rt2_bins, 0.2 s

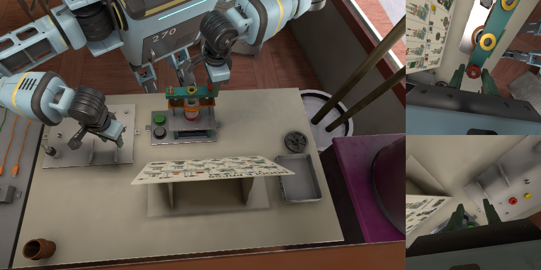R 327 -378 144, 0 0 -100, -82 -58 0, 44. L 384 -38 249, 0 1 -100, -95 31 0, 39. Base. Camera 744 -346 866, -35 27 -90, 56 83 4

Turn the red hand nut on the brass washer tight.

0 128 128 128 128 128 128 154 128 128 128 127 128 207 165 128 128 128
